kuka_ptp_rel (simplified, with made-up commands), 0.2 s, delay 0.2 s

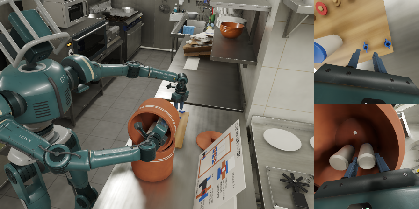R joints 70 -7 -71 43 -36 58 -151, 504 234 281, -25 96 -11, 39 20 90, 48. L joints 51 72 -57 42 -94 79 129, 374 696 82, -1 0 -100, 30 95 -1, 38. Torso joints 488. Base. Camera 923 -566 919, -42 75 -51, 86 51 4

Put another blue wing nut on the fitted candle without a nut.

R: PTP_REL {A1 0.01, A2 -0.03, A3 0.00, A4 -0.05, A5 0.00, A6 0.01, A7 0.00}
R: GRIP(38.8)
L: PTP_REL {A1 -0.22, A2 -0.56, A3 -0.05, A4 -0.75, A5 -0.01, A6 -0.45, A7 -0.52}
